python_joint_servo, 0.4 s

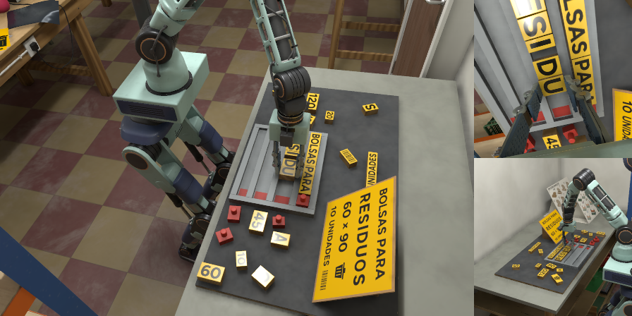R joints -10 38 -39 113 32 38 41, 448 -181 63, 0 -7 -100, 100 1 0, 43. Torso joints 364. Base. Camera 558 -835 869, -24 61 -75, 96 28 -8
arm.servo_j([-0.175, 0.662, -0.680, 1.978, 0.561, 0.665, 0.723])
arm.gripper.move(0.043)
torso.move(0.364)
base.move(0.000, 0.000, 0.000)

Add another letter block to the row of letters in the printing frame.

arm.servo_j([-0.206, 0.661, -0.673, 1.999, 0.568, 0.645, 0.747])
arm.gripper.move(0.034)
